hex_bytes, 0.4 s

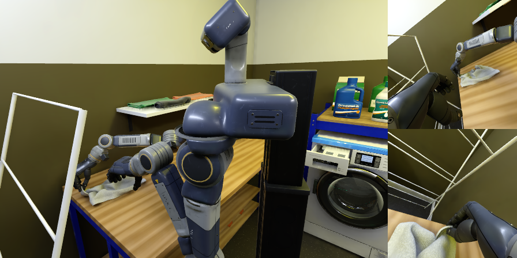R -526 503 822, -12 99 -7, -84 -14 -53, 0, tips 15 40 125, 21 52 126, 4 52 126, -13 47 122, -27 49 109. L -230 357 617, -23 92 32, 79 37 -49, 50, tips 15 -14 124, 21 -79 125, 4 -80 125, -12 -80 121, -28 -82 109. Base. Camera 1354, -1 28 96, 100 3 0

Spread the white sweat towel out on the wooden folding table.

8847A16997737DE8CEFF38008008008008008008008008008008008008008008008047FF801800800800797800800800800800800800800800800800800800800800800800800
